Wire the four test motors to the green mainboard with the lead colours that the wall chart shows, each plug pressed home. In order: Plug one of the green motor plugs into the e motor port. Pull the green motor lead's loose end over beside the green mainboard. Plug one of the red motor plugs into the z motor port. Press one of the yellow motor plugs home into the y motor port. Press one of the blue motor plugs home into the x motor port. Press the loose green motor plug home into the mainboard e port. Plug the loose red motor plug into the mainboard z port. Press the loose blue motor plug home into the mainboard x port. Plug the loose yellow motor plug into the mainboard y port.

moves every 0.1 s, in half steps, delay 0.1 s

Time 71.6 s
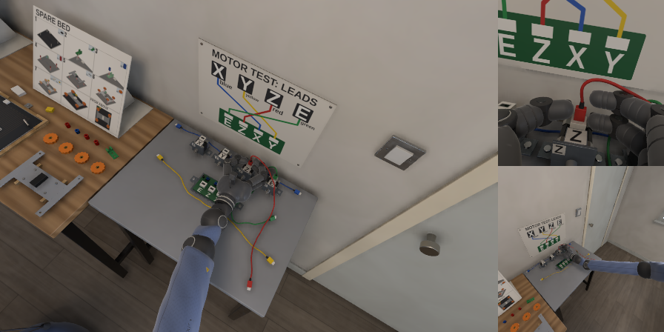C556 R532690381542508590591490459017t500480658i515519660m485519660e479643201

hold
hold
hold
hold
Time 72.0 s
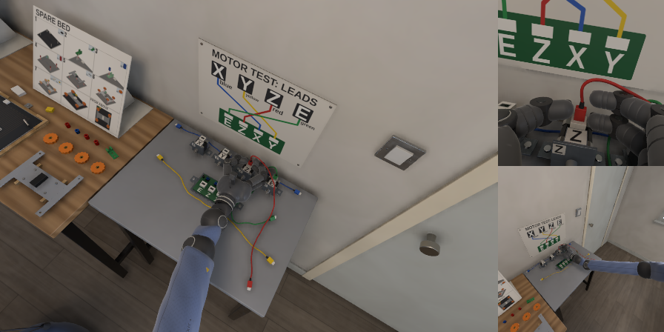C556 R532690381542508590591490459017t500480658i515519660m485519660e479643201

hold
hold
R489492484e506496487
R477486465501502503500e506498466
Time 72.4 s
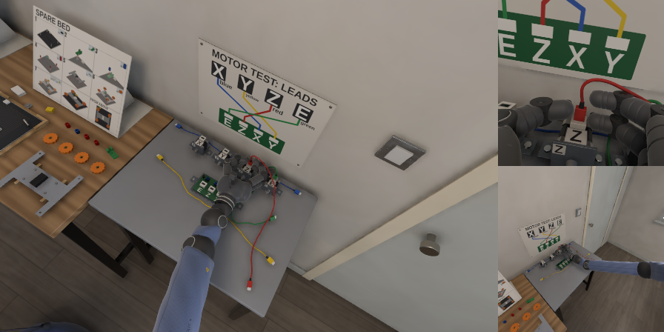C556 R532690380542509590591490459017t500480658i515519660m485519660e480643200

R459476449503510514500e493510446
R443462447508518529500t500495500i500504500m500504500e475524445
R419456464511528547500t500493500i500506500m500506500e449540464
R401456486510536560500e424554498
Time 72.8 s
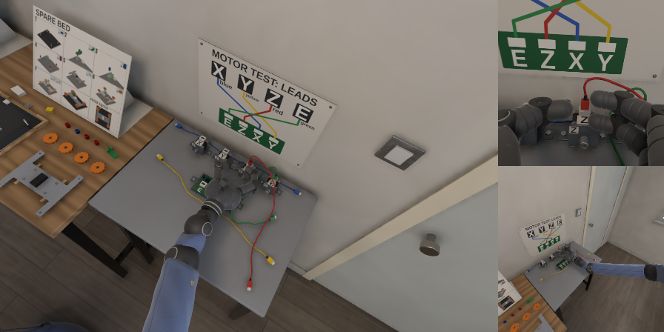C556 R521684370550514585585510448024t500476659i515522660m485522660e475647188

R392464509506540567500i500503500e405562533
R391472520501540568500e399562562
R396480528495542570500m500501500e394554590
R400488530491542569500e394542613
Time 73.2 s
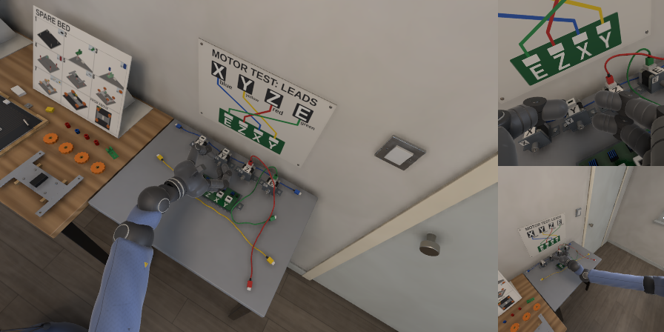C556 R500679372559542570553545428030t500473658i515525660m485525660e455660198

R402494534485544566500e406522635
R402502534481546566500e432498653
R403508537478548564500e468472661
R404512538476550563500e492452659
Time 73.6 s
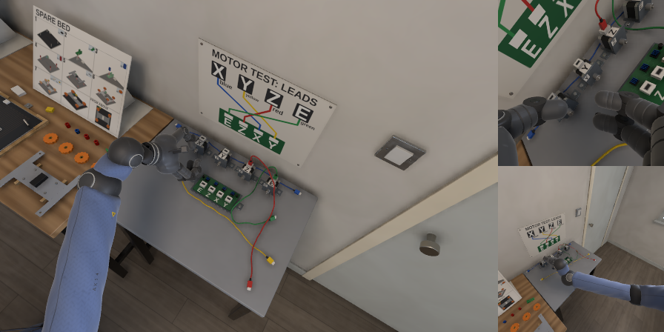C556 R482681377551571548511551414030t500473658i515525660m485526660e442662218

R413520536475552560500
R418526534475554557500
R427534531474554554500
R437540527475552553500
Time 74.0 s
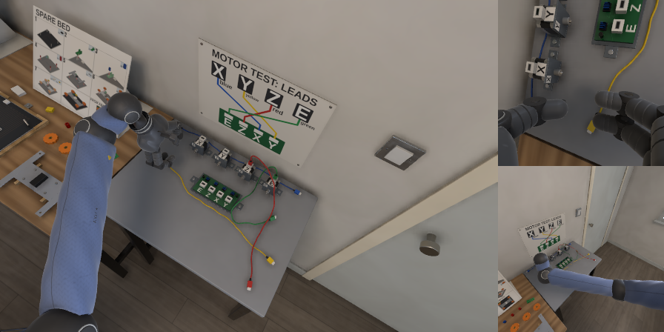C556 R463689384526595516455526415031t500473658i515525660m485526660e436650254

R451544519479544546500
R467542512485536536500
R481538505492524521500e457474556
R490530501496512510500e468482537
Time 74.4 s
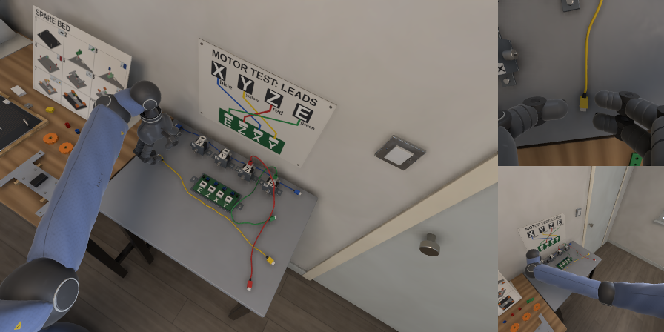C556 R455699386501600501430501428031t500473658i515525660m485526660e425644269

R495514501498504503500e480490521
Re488496512
hold
hold
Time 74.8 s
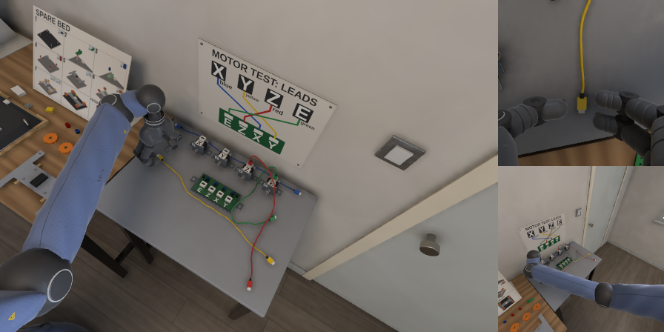C556 R455701386499600500429499430031t500473658i515525660m485526660e423643270

R502510492501496498500t500504500i500496500m500496500
R506524487501492498500t500504499i500497499m500497499
R504532490t500503500i500497500m500497500
R499526497t500503499i500497499m500497499
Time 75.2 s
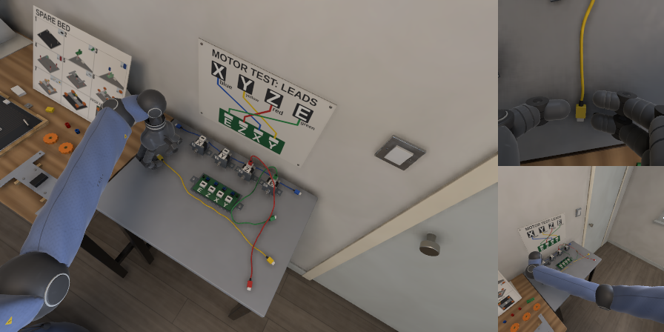C556 R456706385500600500431500427024t500476658i515523660m485523660e420645269

R497518498t500508496i500493497m500493497e477492519
R498510499501500498500t500499500i500499500m500499500e484490518
Rt500498502i500502501e489492514
Rt500496503m500503503
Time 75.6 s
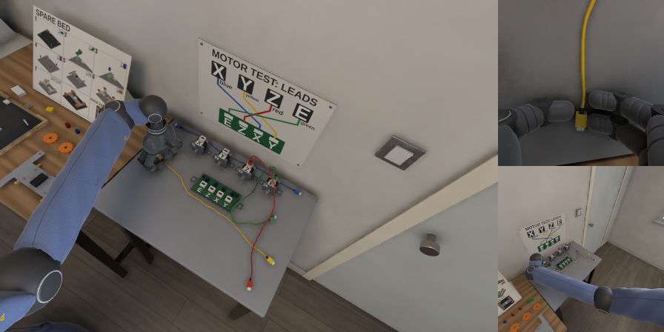C556 R456709385500600500431500427016t500480656i515518658m485519658e418644271

Ri500504502m500504502
Rt500497502i500504502
Rt500497502m500504502
R497498498t500496502i500503502
R497496498t500503502i500498502m500498502
Rt500505501i500496501m500496501
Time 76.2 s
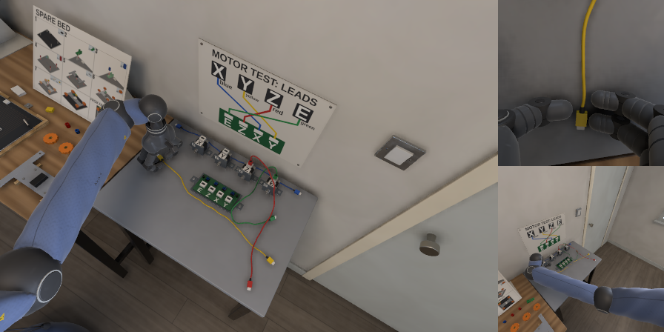C556 R456708385500600500431500427022t500477658i515522660m485521660e418644271

Ri500495500m500495500
R497498498t500504500i500495500m500494500
Rt500503500i500495500m500495500
R498496499t500503500i500495500m500495500
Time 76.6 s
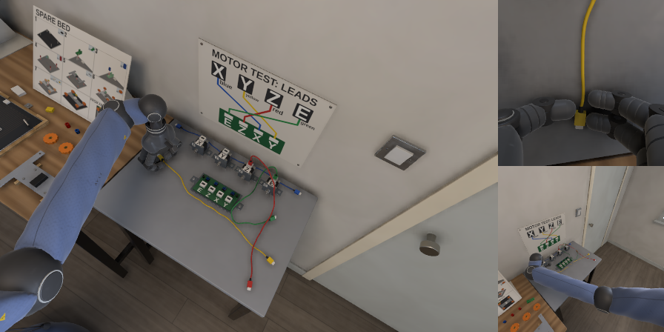C556 R456708385500600500431500427010t500483659i515516660m485516660e418644271

Rt500498500i500495500m500500499
Ri500495500
Ri500495500
Ri500495500
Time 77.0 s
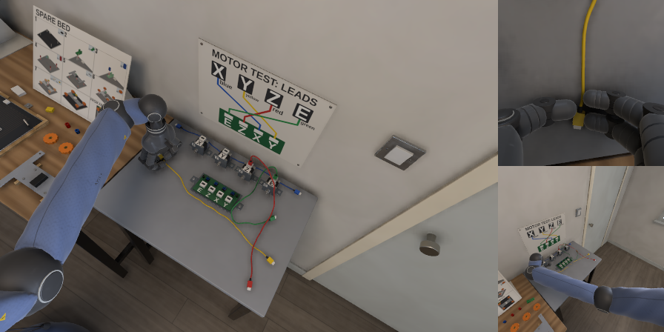C556 R456708385500600500431500427008t500482659i515511660m485515660e418644271

Ri500495500
Ri500495500
R497498498t500503499i500499499m500499500
Rt500505498i500499498m500497499
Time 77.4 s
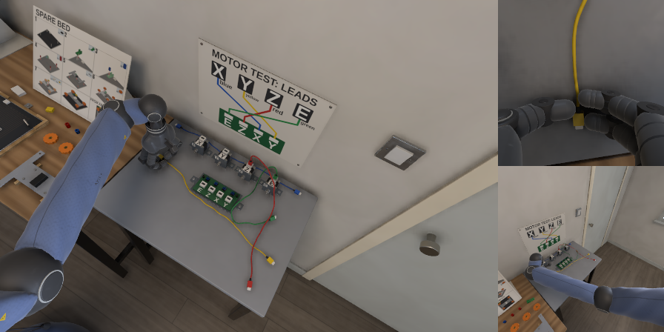C556 R456708385500600500431500427006t500482659i515505660m485515660e418644271

hold
Ri500499499
Rt500502500m500498500
hold
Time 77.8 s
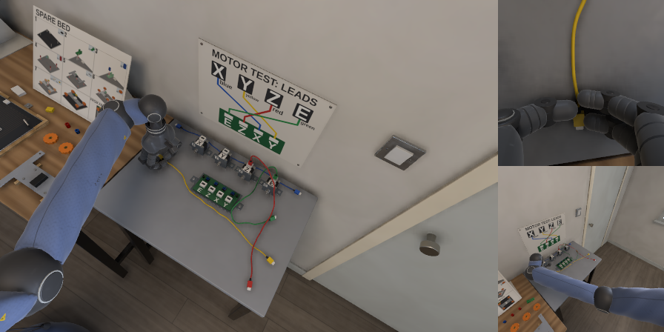C556 R456708385500600500431500427003t500484658i515505659m485514659e418644271

R498498499i500499500
hold
Rt500502499
Rt500503499i500498499m500497499
hold
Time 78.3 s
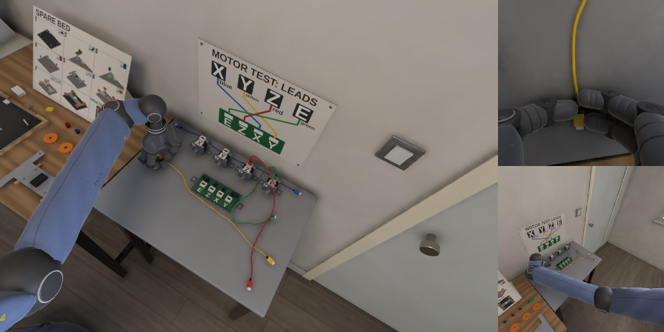C556 R456708385500600500431500427002t500485658i515505659m485514660e418644271

Rt500504499m500496499
Rt500504498i500497499
Rt500505498
Rm500495498
R497496498i500497498
R498486499
R498472499499498497500
R501456498501488487500t500503498i500498499
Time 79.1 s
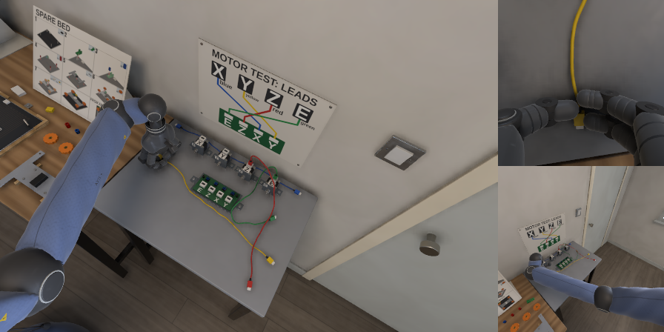C556 R456707385500600500432500427001t500486658i515504659m485514660e419644271

R504446498504476474500
R508434498507466462500t500504498i500497499
R515428498508460456500
R523428497508456453500
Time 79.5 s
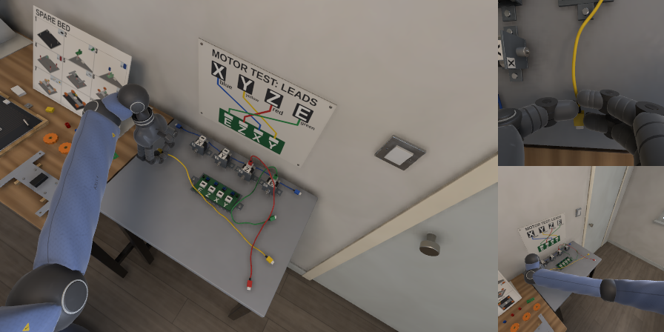C556 R458693385526596508452519414001t500485658i515504660m485514660e437645262

R529430499508456453500t500505498i500497498m500495498
R538438500508456453500
R547444500508456453500
R553450502508456453500
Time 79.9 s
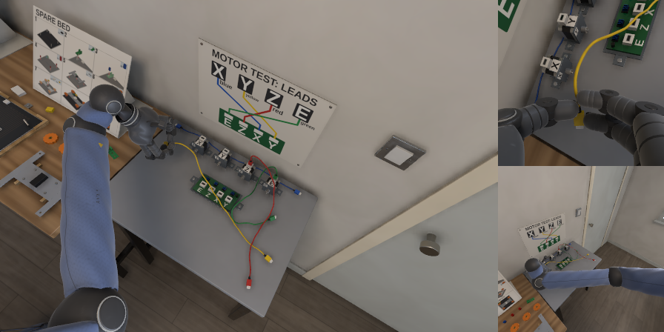C556 R466682386549584523486533407001t500486659i515504660m485514660e453641255

R558456500508456453500
R566466500509456451500e534522413
R570474501510456452500e532526402
R573484503510456452500e537520396
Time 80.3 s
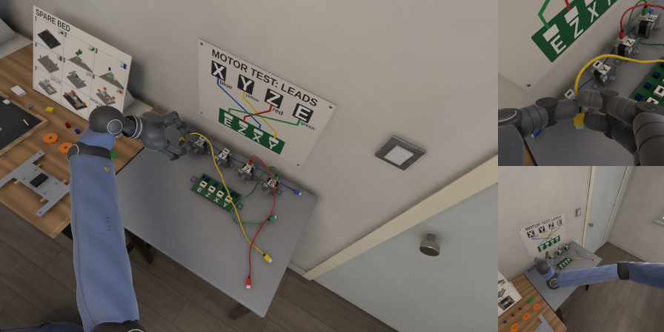C556 R480673387564562545528535411001t500486659i515504660m485514660e466640242

R575490504510454450500e548504398
R577500505510454450500e560486405
R574512505510454452500e564474417
R573524507510454452500e563466435
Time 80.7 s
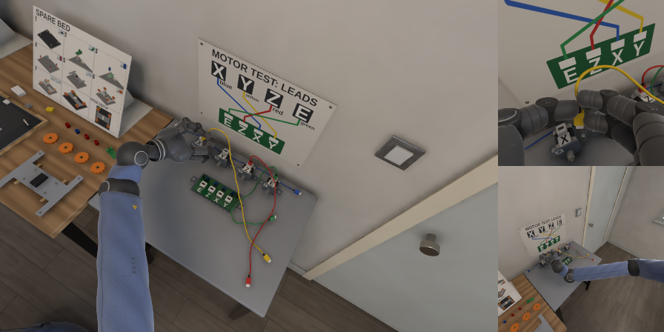C556 R497672390562533571569521430001t500486659i515504660m485514660e480639220

R569534507510454452500e554462453
R554540507509460459500e539468475
R539538505506468466500
R524536507504478479500
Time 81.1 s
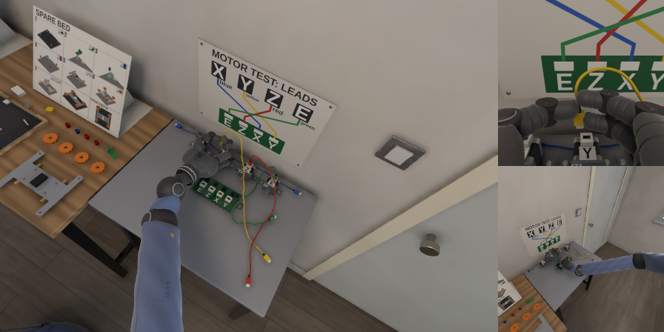C556 R509680392546512588588500453001t500486659i515504660m485514660e489633214

R513528506502488489500
R503516502
hold
hold
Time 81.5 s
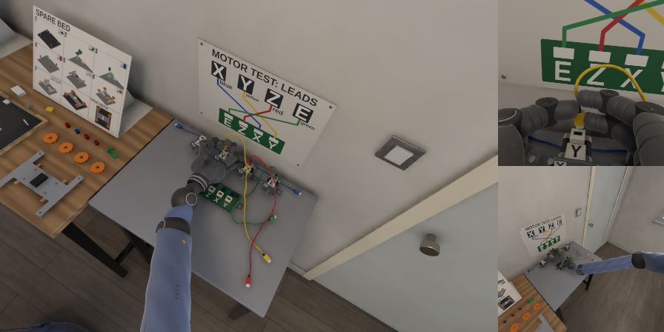C556 R510684393542509590591497458001t500486659i515504660m485514660e488633214

hold
hold
R498498499502502501500
R500500500503504507500
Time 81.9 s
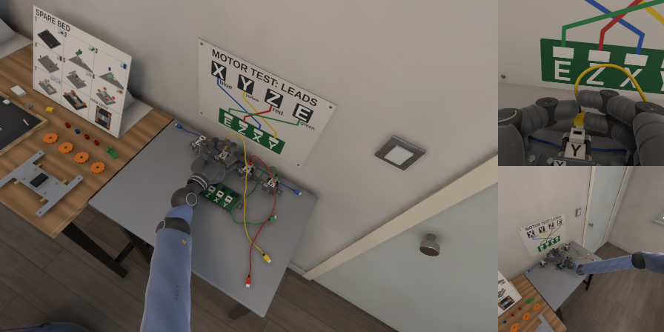C556 R511684393542509590591497458001t500486659i515504660m485514660e488633214

R500502500504508509500
R500500500504510512500
R498500499504508512500
R500502500504508512500
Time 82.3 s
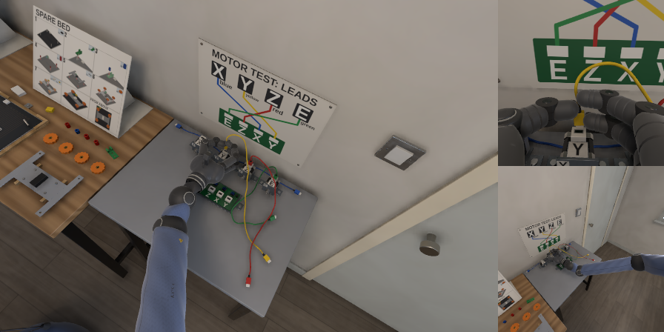C556 R511685393547510588588506453001t500486659i515504660m485514660e485636215

R500502500502508508500
R497502501
R497502498
R497502498
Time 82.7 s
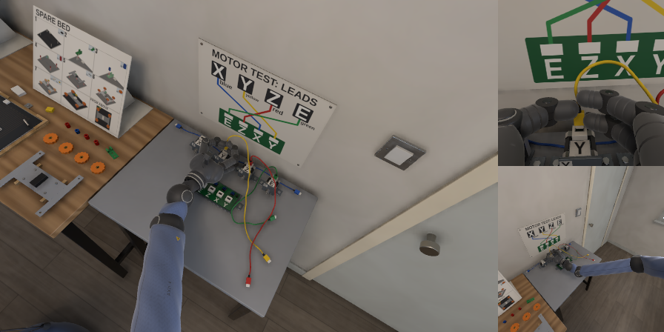C556 R512686393549511586586510450001t500486659i515504660m485514660e483637216

R497500498
R498502499t500503498i500498499m500496499e500498507
Re500498507
R498502499
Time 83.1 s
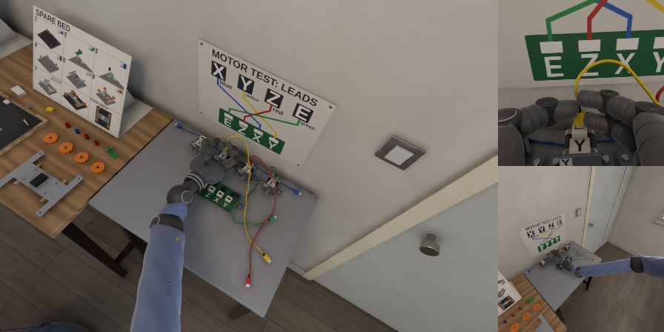C556 R511687393549511586586510450001t500486659i515504660m485514661e483637216

R498496499
hold
Rt500505497i500497498m500495497
hold
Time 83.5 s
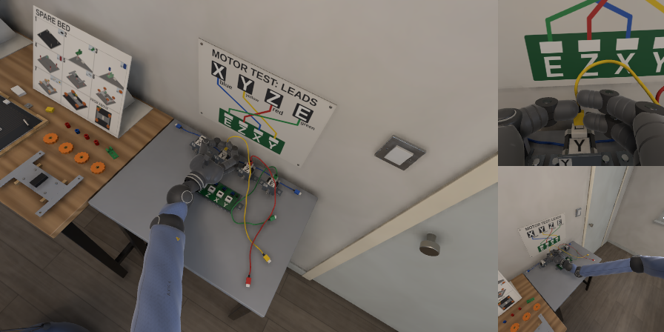C556 R512687393549511586586510450001t500486659i515504660m485514661e483637216

hold
Rt500504499i500498499m500496499
Rt500503499
R496498500
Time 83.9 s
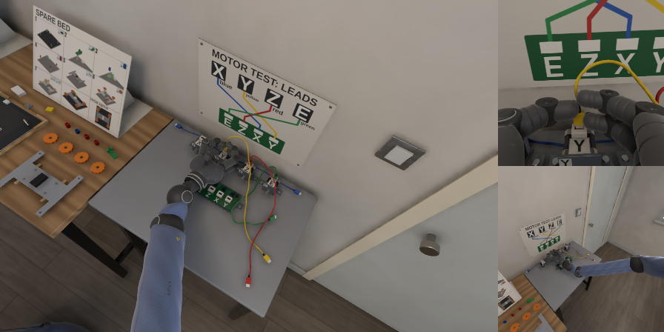C556 R512687393549511586586510450001t500486659i515504660m485514661e483637216

R496500500t500504498m500496498
R498506499i500497499m500495498
R498510499t500505497i500497498
R498512499i500496498m500495497
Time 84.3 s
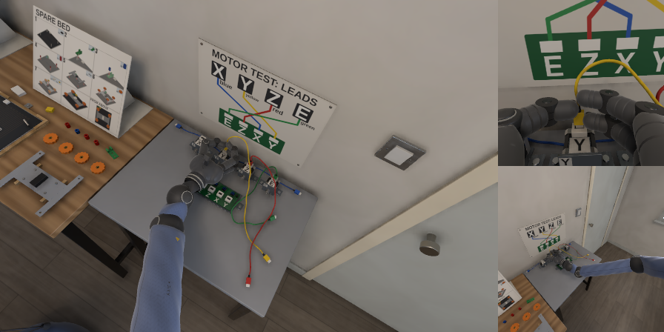C556 R512687393549511586586510450001t500485659i515504660m485513661e483637216

R497516498t500506497m500494497
R497522498500500500500
R497524498t500507496i500496497
R497526498t500508496m500493497
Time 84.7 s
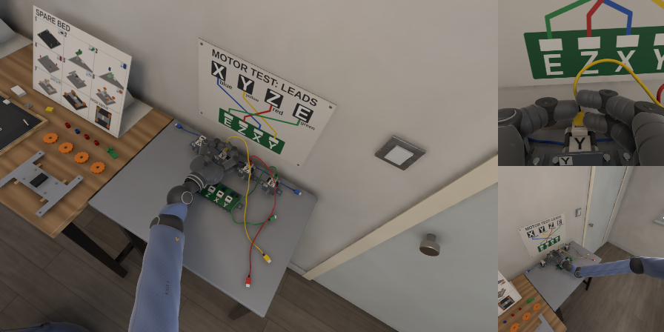C556 R512688393549510586586510450000t500486658i515503660m485513660e481638217

R497526498i500495497
R497530498t500508496m500492496
R497534498
Rt500509495i500494496
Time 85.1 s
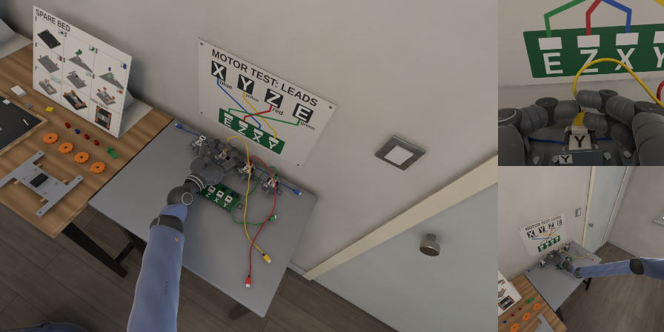C556 R512689393549510587586511450000t500486658i515503660m485513660e481639218

R497534498
Rt500510495m500491496
hold
R497530498t500511494i500493495m500490495
R497514498
R497502498i500494496e507494497
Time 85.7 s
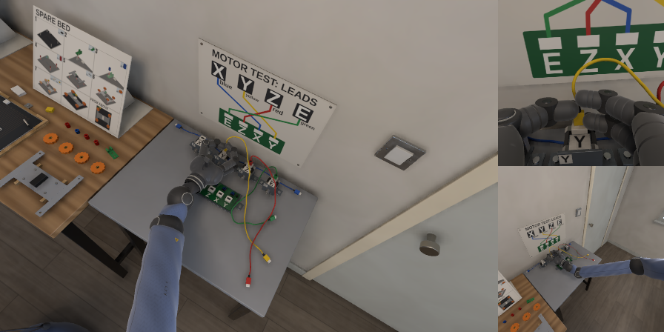C556 R512688393549510587586511450000t500486658i515502659m485513660e480639218

Rt500506497i500501498m500495497
R497500498t500498499i500511500m500502499
Rt500494501i500516501m500505500
Rt500493501i500515502m500506500
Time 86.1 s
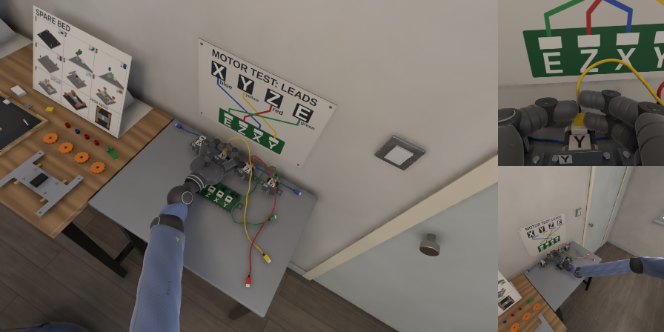C556 R512688393549511586586510450004t500485657i515508658m485515660e482638217

Rt500494501i500508501
Rt500495501m500502500
Rt500498501
Rt500501500
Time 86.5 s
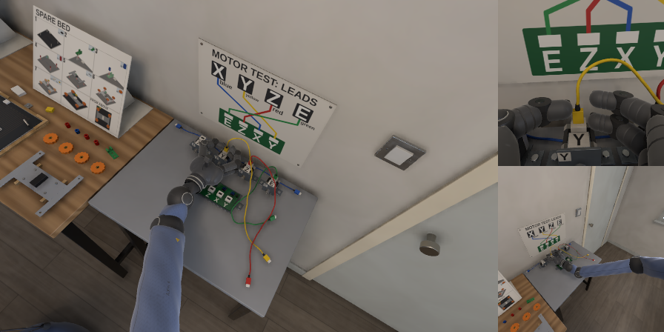C556 R512689393549511586586510450019t500477659i515519660m485519660e482638217

Rt500502500
hold
hold
Rt500498500i500502500m500502500
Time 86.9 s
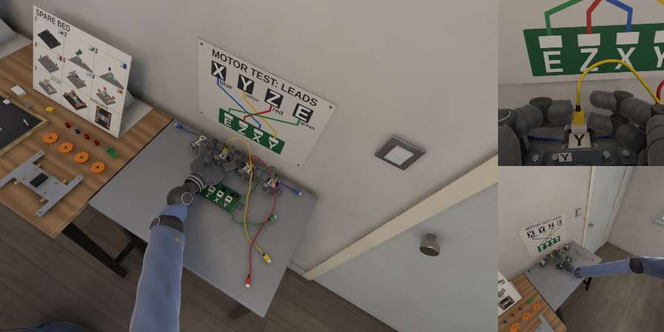C556 R511689393549511586586510450018t500479658i515519660m485519660e482638217

R497498501
R497496501499496497500m500501500
R496494500499488490500
R497490498497480482500
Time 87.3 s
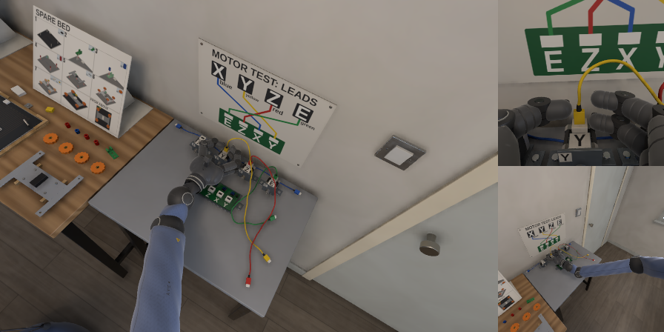C556 R511689393548510587587508452021t500477659i515521660m485521660e482638217

R497490498497476477500
R496490500498478480500
R496494500499486490500
hold
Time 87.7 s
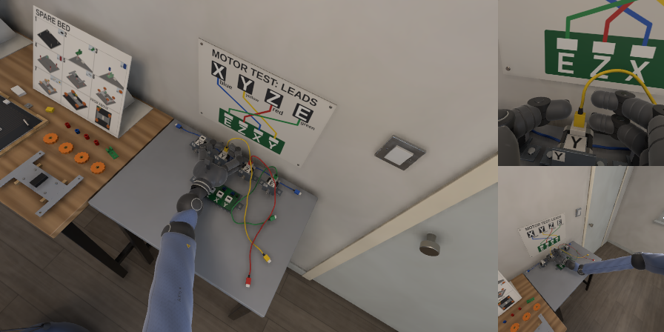C556 R511687393535506593593495465021t500477659i515521660m485521660e487634215

hold
Rt500501500
Rt500503499i500498499m500498499
Rt500505500i500495500m500495500
hold
